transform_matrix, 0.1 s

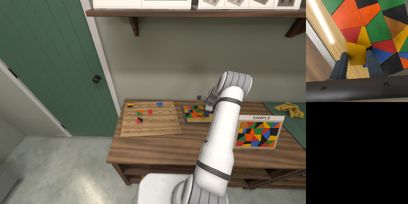R 647 -251 832, 6 0 -100, 95 -31 5, 33. Base. Camera 6 153 1568, 72 2 -70, 3 -100 0
matrix: 0.307 0.950 0.058 0.647 0.952 -0.307 0.005 -0.251 0.022 0.053 -0.998 0.832; gripper: 0.033
base: 0.000 0.000 0.000

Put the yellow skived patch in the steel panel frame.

matrix: 0.076 0.994 0.074 0.657 0.997 -0.076 0.004 -0.307 0.009 0.074 -0.997 0.829; gripper: 0.030
